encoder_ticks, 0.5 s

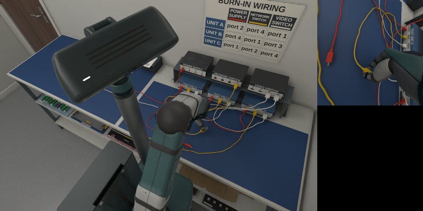R joints -93 33 106 28 -52, 52 501 901, 48 -15 -86, -66 59 -47, 2, tips 15 35 124, 15 60 126, 7 44 64. Torso joints 632. Base. Camera 200 -42 1819, -38 50 -78, 86 50 -10
992,2426,3249,2366,1457,2,15,35,124,15,60,126,7,44,64,632,0,0,2048

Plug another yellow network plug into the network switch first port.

968,2560,3023,2632,1043,0,18,51,119,19,41,120,7,45,63,632,0,0,2048
